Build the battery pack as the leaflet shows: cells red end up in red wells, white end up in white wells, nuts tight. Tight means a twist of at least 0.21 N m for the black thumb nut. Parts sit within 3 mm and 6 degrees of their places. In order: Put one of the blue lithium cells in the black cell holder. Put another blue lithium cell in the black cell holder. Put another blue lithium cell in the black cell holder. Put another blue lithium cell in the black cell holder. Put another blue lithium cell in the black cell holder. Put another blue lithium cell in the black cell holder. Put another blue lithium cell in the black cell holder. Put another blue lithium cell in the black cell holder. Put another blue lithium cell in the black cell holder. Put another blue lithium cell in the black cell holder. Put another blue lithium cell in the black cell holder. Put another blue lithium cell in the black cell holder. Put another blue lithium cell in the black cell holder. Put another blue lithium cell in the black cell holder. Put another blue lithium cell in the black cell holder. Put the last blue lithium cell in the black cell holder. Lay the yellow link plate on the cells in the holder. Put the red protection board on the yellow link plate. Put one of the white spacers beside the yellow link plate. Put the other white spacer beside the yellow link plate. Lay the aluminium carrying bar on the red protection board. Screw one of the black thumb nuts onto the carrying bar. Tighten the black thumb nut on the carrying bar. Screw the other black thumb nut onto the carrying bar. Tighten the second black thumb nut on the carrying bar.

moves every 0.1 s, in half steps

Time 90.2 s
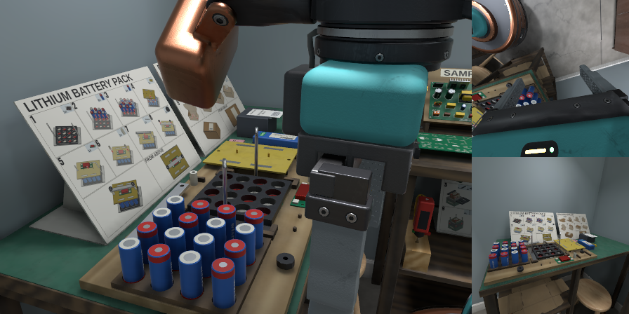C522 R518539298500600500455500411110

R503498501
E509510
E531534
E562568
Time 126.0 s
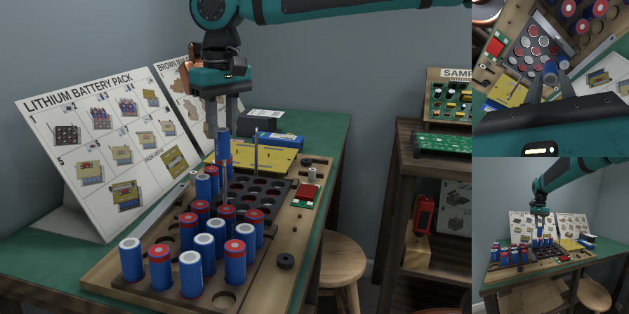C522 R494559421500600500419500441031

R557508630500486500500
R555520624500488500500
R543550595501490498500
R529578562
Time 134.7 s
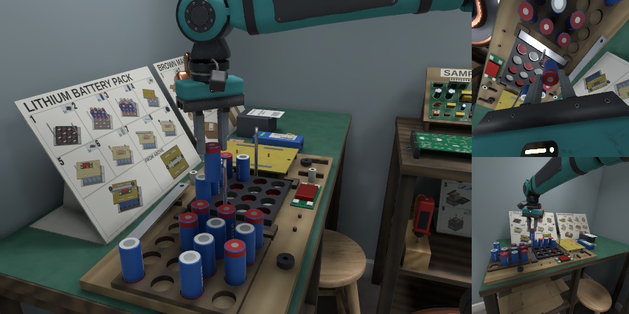C522 R490562412500600499410500457031

R555504622
R554512615
R546538598
R536562577
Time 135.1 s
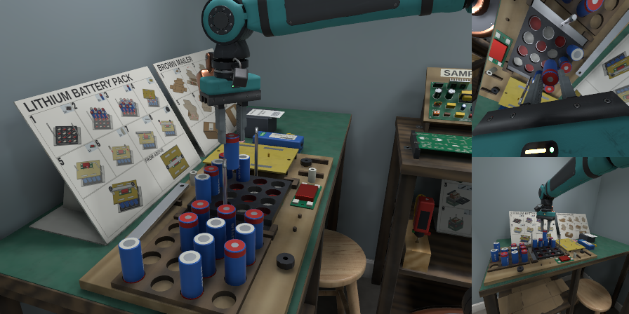C522 R499566431500600499410500457031

R523572549
R512566526
R505542509
hold
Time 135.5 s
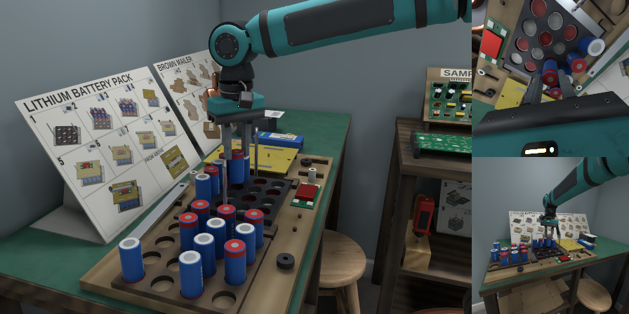C522 R501576436500600500410500457031

R503504499
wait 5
R501498498
hold
hold
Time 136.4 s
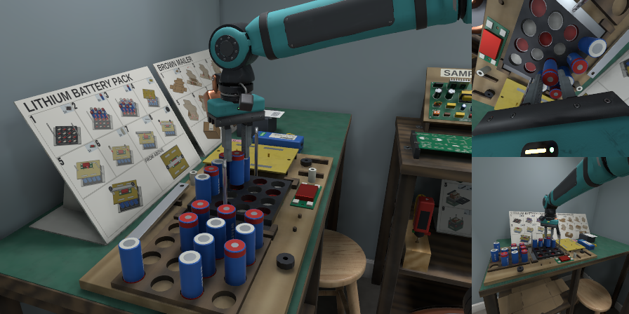C522 R501577436500600500410500457031

R501510498
R499522497
R499532497
R500530500
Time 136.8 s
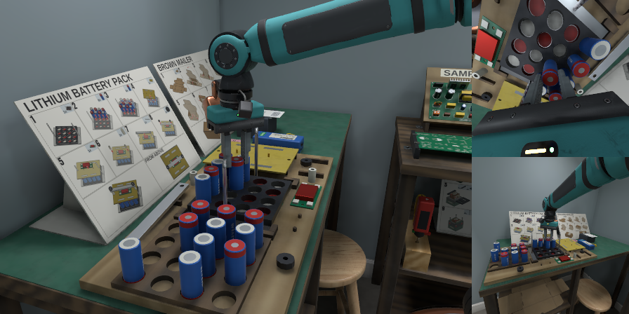C522 R500581435500600500410500457031

R502520501
hold
R503500499
hold
hold
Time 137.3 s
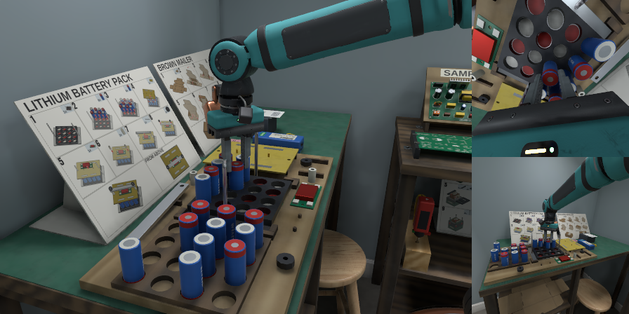C522 R500583435500600500410500457031

R503500499500500500510
R503500499500500500509
hold
hold
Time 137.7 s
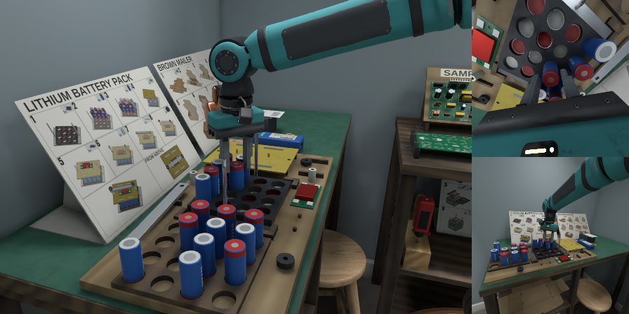C522 R500583435500600500410500457040

R501482498
R501458498
R491438482
R476434453
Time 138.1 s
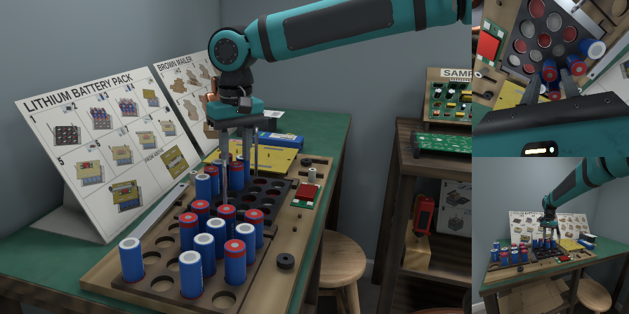C522 R500577434500600500410500457040

R456446421
R444468400
R438486388
R436494385
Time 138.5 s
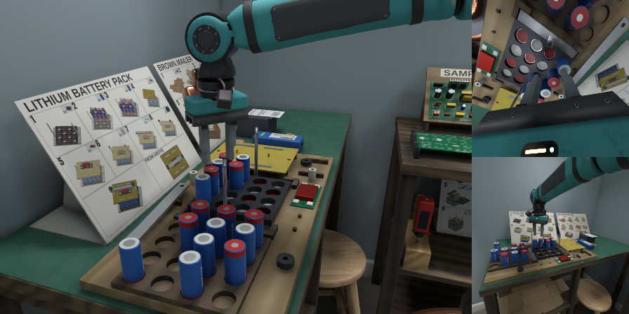C522 R490571418500600500410501457040

R435496382
R435498382
R435498382
R435498382
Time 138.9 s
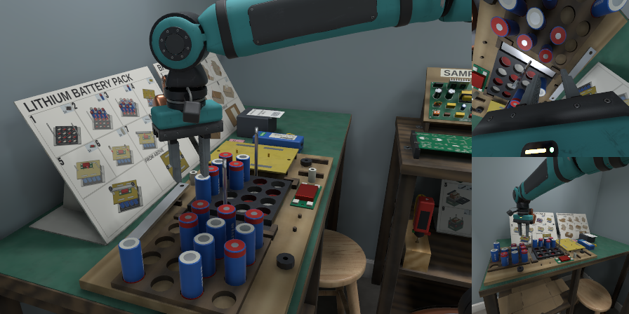C522 R480571400500600501410501457040

R435500382
R435500382
R436500383
R437502386
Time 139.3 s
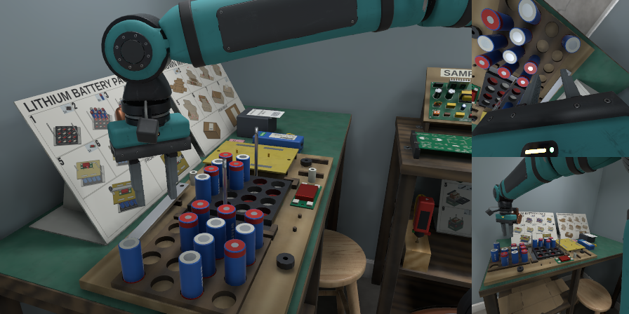C522 R469571380500600501410501457040

R446510401
R460522427
R477526456
hold
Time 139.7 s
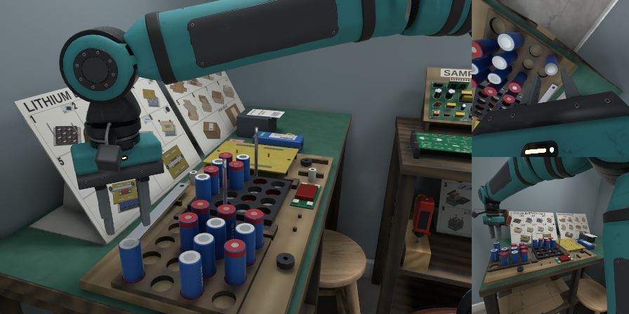C522 R460575366500600500410501457040

R499506493
hold
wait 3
R503496504
hold
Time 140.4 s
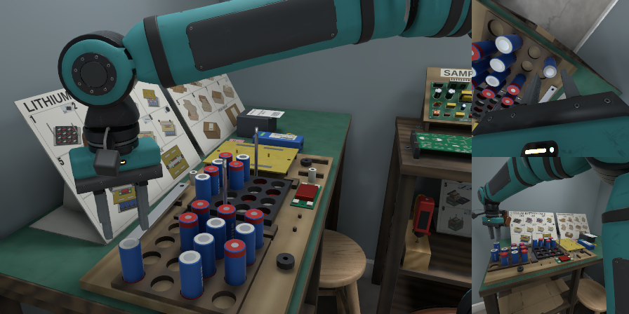C522 R460576365500600500410500457040

hold
hold
hold
R504516502
R504534502
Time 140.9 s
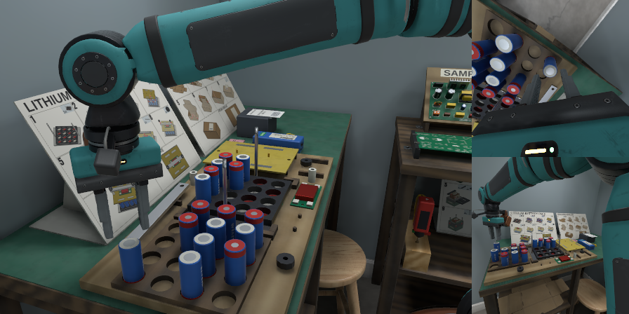C522 R460576365500600500410500457040

R504546502
R502544501
R502528501
hold
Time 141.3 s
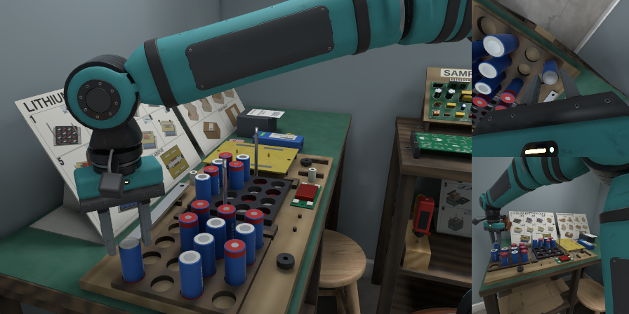C522 R460584365500600500410500457040

hold
R502498501500500500484
hold
hold
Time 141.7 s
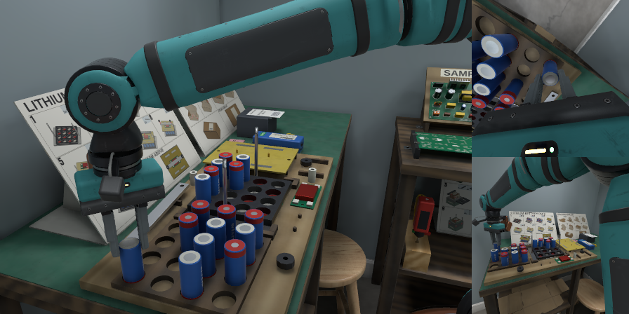C522 R460584365500600500410500457031

hold
R503494499
R504474500499500502504
R504450502
R505428503
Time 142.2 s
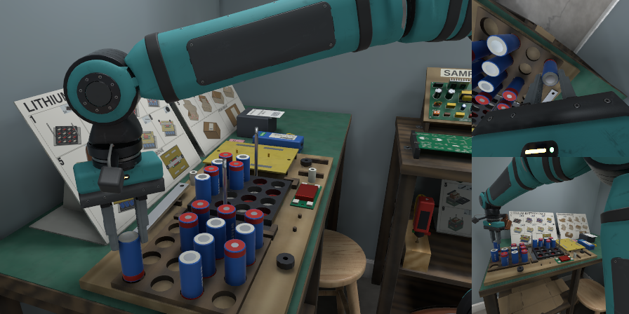C522 R460580365500600500410500457031

R507416508
R517410528
R534408554
R553430583
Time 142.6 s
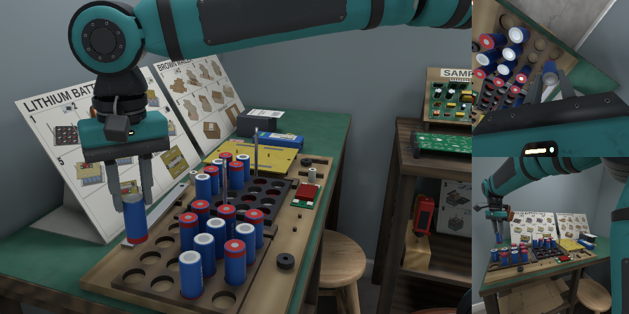C522 R464566371500600500410500457031

R566456603
R571480614
R574492618
R574496618
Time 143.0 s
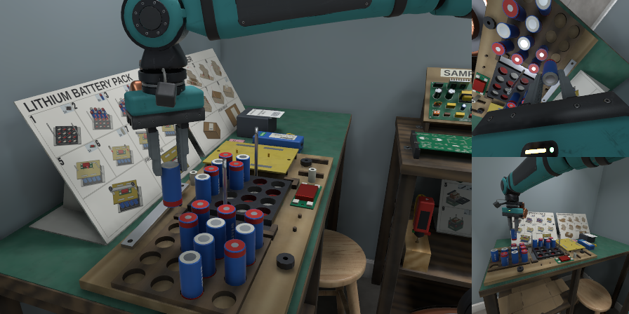C522 R475562390500600499410499457031

R576498619
R575498620
R575498621
R573498620
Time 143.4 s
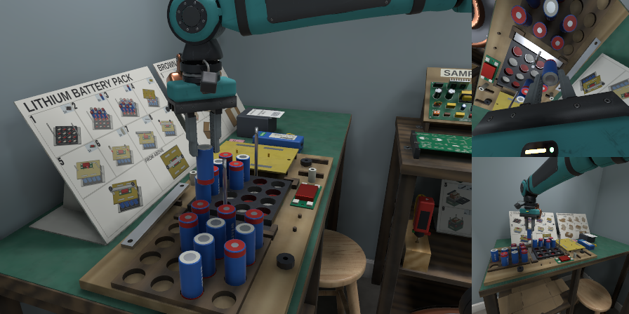C522 R487562410500600499410499457031

R572504614
R558532592
R542562565
R521578535
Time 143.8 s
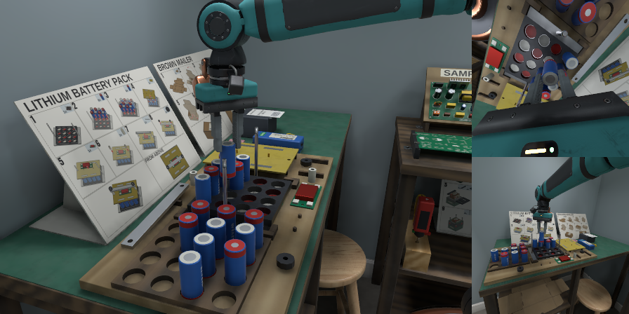C522 R496567424500600499410499457031

R510572516
R505546504
hold
hold
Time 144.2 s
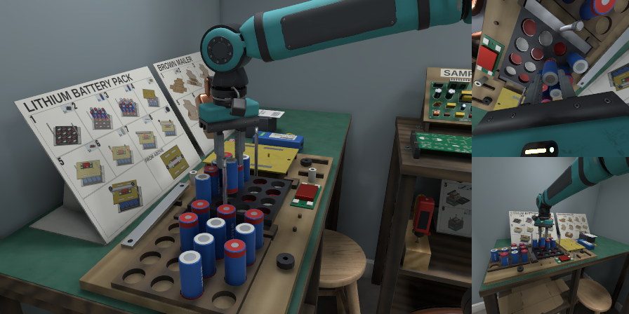C522 R497577426500600500410500457031

hold
hold
hold
R501496498
hold
R501498498
R501498498
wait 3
R502508501
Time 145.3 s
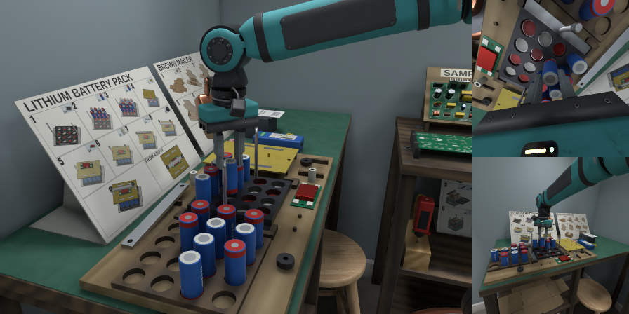C522 R497577426500600500410500457031

R502522501
R502532501
R502530501
R502520501
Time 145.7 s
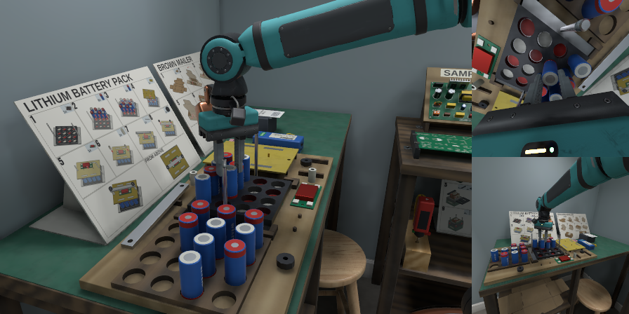C522 R497582426500600500410500457031

hold
hold
hold
R501500498500500500510
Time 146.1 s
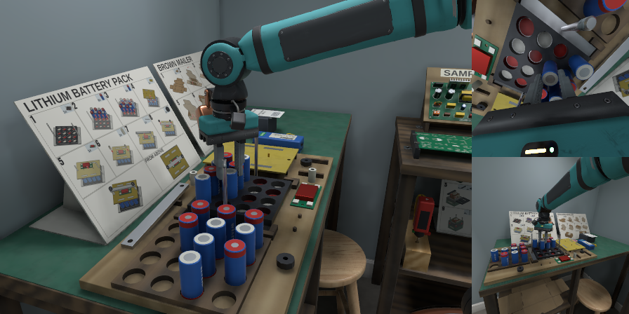C522 R497583426500600500410500457031

R501500498500500500509
hold
hold
R502484501
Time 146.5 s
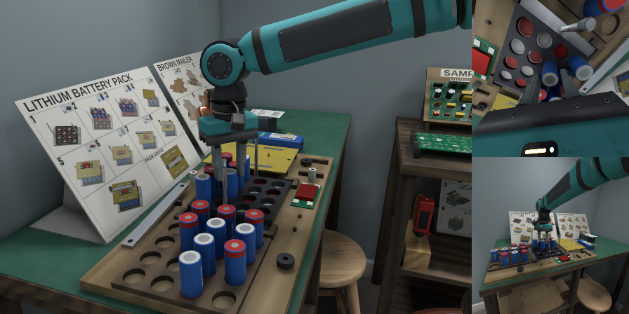C522 R497583426500600500410500457040

R500460500
R485448484
R459454456
R438472426
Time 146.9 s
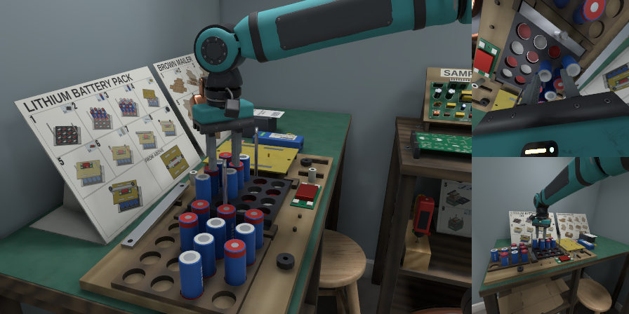C522 R493576422500600500410500457040

R430486406
R437494392
R452496384
R468498378
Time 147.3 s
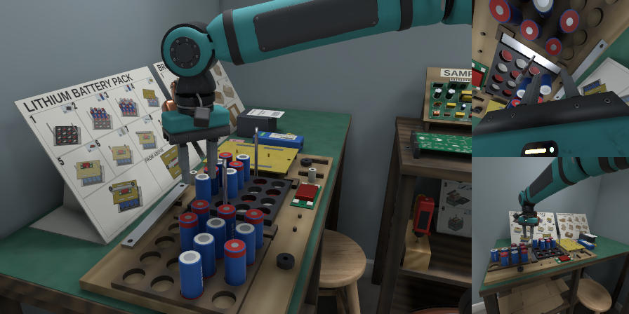C522 R482575404500600500410500457040

R482498376
R490500387
R497502410
R500502440
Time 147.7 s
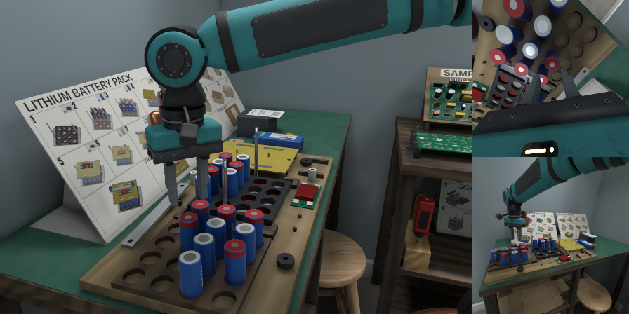C522 R480576386500600500410500457040

R501500470
hold
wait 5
R504498502
hold
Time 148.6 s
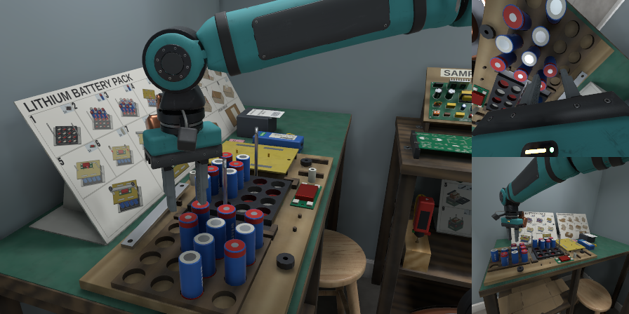C522 R480576383500600500410500457040

hold
R504516502
R504534502
R502546501
R502544501
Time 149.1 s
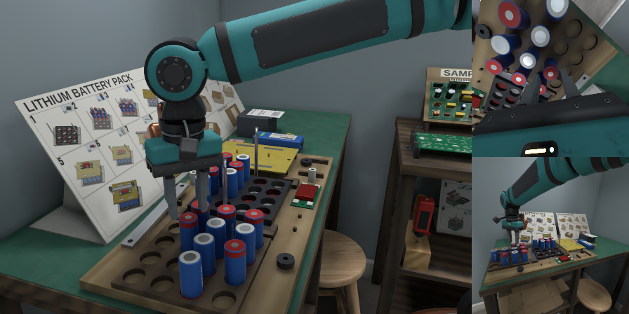C522 R480581383500600500410500457040

R502528501
hold
hold
R502498501500500500484
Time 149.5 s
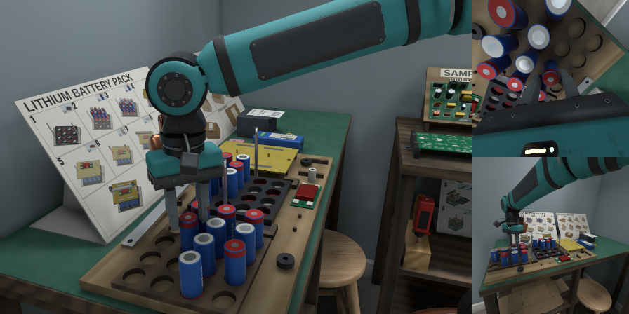C522 R480584383500600500410500457040

hold
hold
hold
R502494501
R502474501
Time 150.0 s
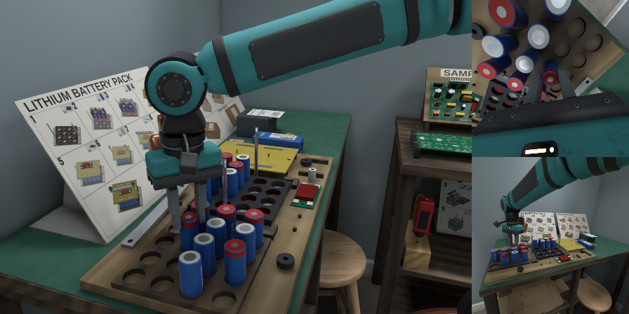C522 R480584383501600500410500457031

R504450500
R504430500
R504420502
R506406514
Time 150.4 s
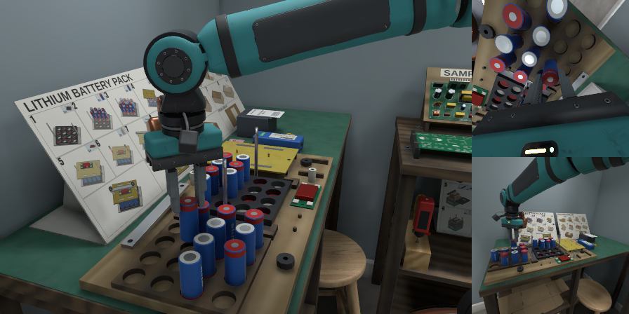C522 R480577383500600500410500457031

R511398532
R522410564
R532434591
R539464612
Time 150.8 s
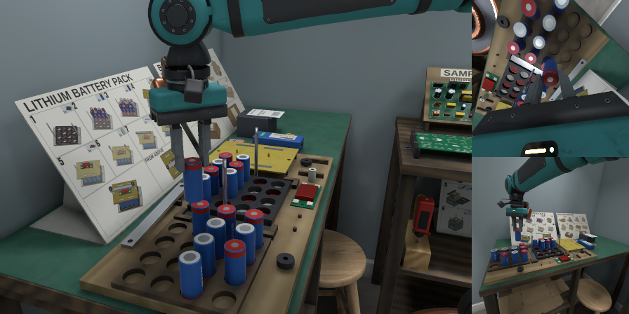C522 R482562390500600500410500457031

R545486619
R548508612
R548528599
R540556570
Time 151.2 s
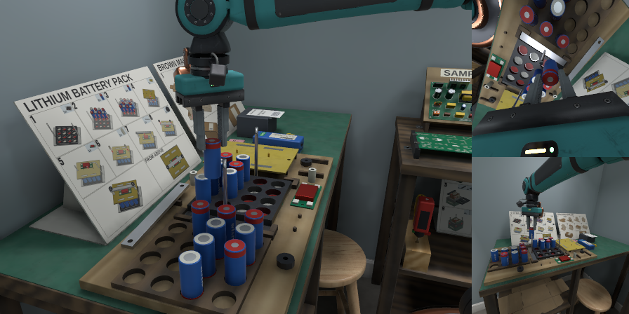C522 R489560409500600499410500457031

R527580542
R512584517
R505572504
R503542499
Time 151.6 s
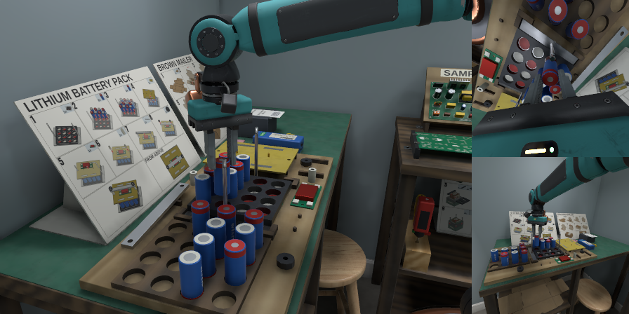C522 R493573416500600500410500457031

R503520499
hold
hold
hold
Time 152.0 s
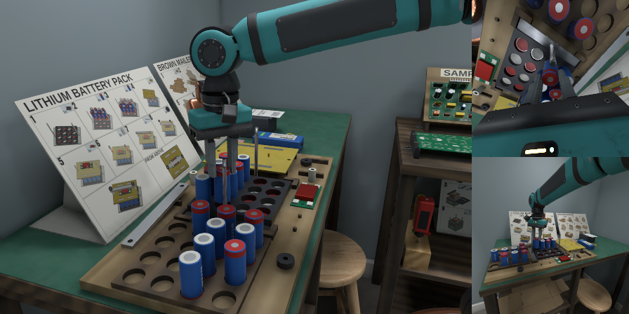C522 R493577416500600500410500457031

R502508501
R502520501
R502530501
R503532499
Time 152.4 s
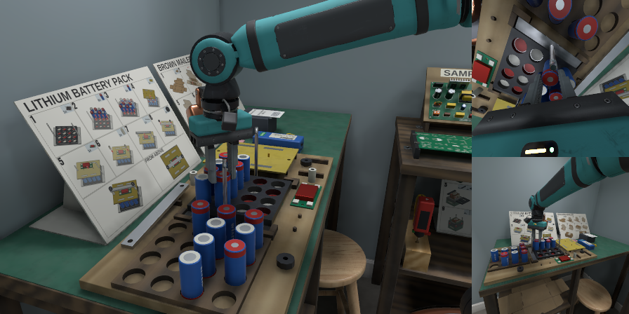C522 R493581416500600500410500457031

R503520499
hold
hold
hold
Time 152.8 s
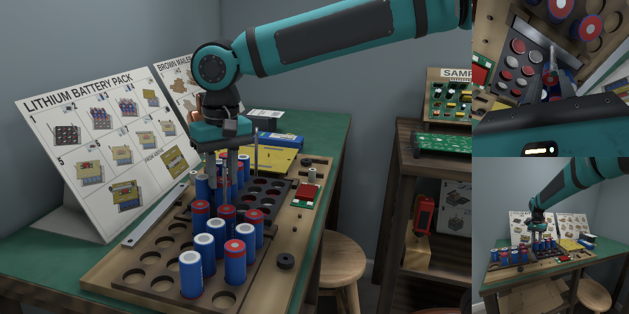C522 R493583416500600500410500457031

R502498501502500501510
R502498501500500500509
R503494499
R503472499500500500500
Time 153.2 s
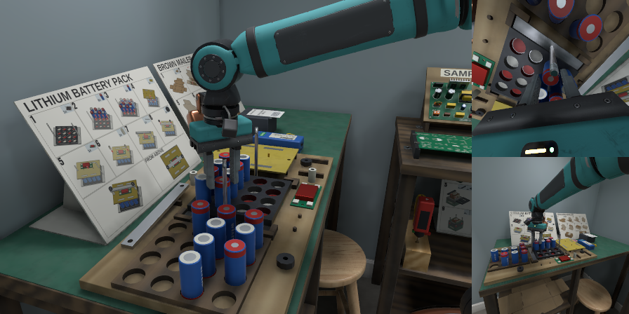C522 R493583416500600500410500457040

R499444497
R484414492
R465402481
R447426452
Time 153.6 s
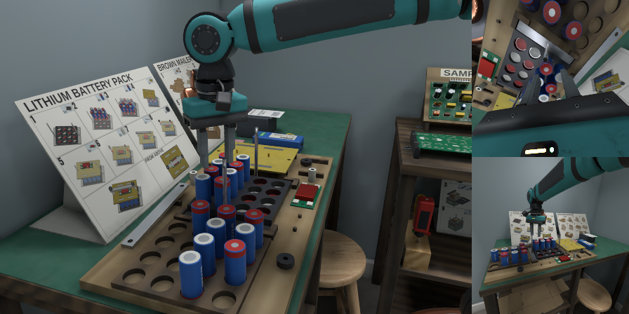C522 R490569414500600500410500457040

R442462421
R463502398
R487528394
R505544420
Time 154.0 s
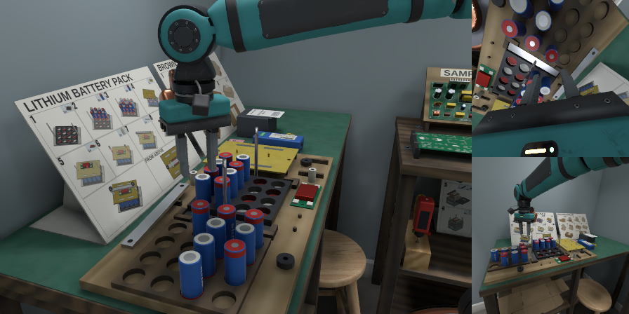C522 R484570398500600501410501457040

R507550452
R505538480
R503520495
hold
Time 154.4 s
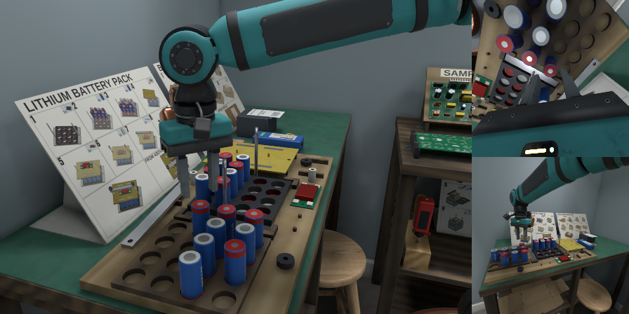C522 R484576394500600500410500457040

hold
hold
R502516501
R502534501
R502546501
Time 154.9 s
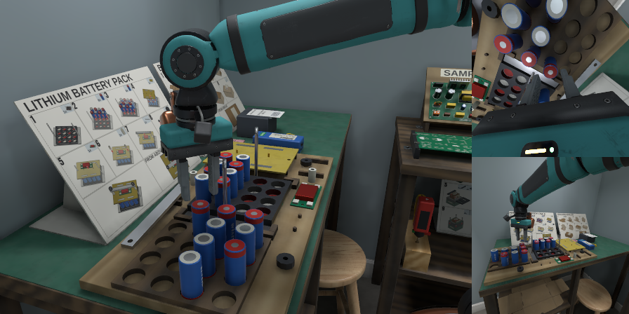C522 R484577394500600500410500457040

R504544502
R502528501
R502514501
hold
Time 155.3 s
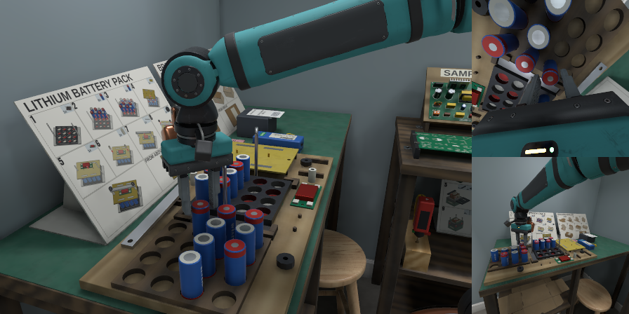C522 R484584394500600500410500457040

R503498499500500500484
hold
hold
hold
R504494502
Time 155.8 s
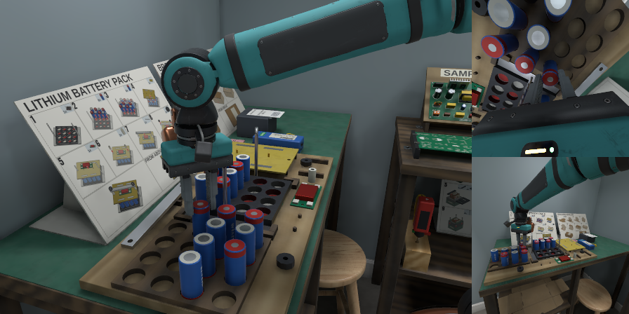C522 R484584394500600500410500457031

R504474502499500502493
R502450501
R502426501
R503412504
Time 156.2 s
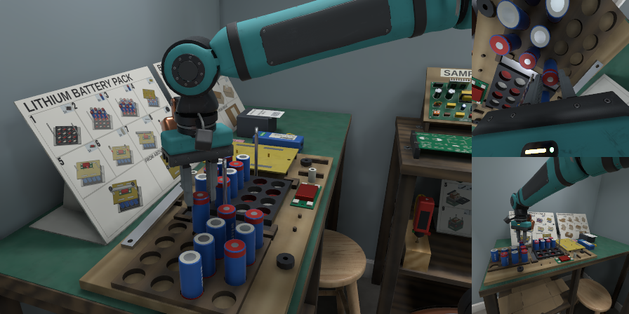C522 R484580394500600500410500457031

R504396520
R507388541
R516410577
R528446607
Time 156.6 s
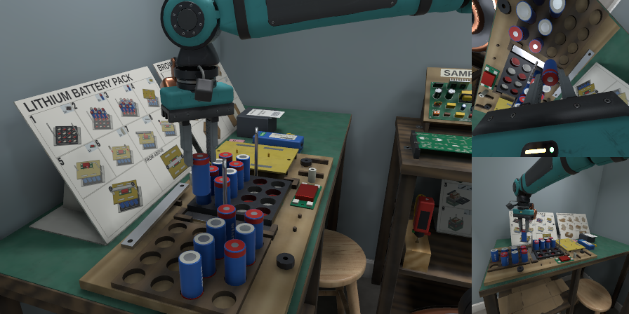C522 R485561400499600500410499457031

R549478624
R569490624
R588496618
R597498611
